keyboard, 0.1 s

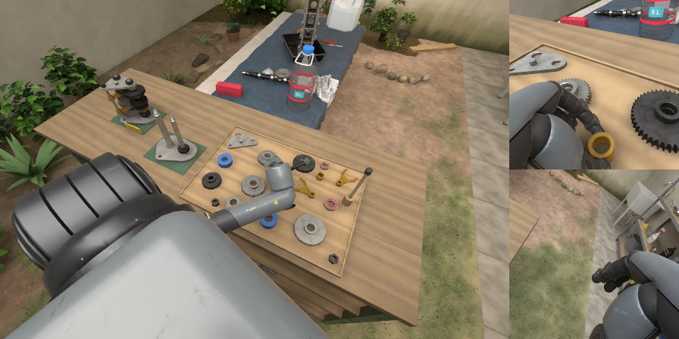R 576 390 -14, 0 100 0, 68 0 73, 96, tips 17 -13 122, 29 106 123, 6 107 125, -18 107 121. L 115 695 487, 43 89 15, 48 -8 -87, 11, tips 16 -28 123, 25 -66 124, 6 -44 72, -13 -40 64. Base. Head 43 54. Camera 721, 0 81 59, 100 0 0

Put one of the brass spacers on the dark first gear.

L> r10 x11
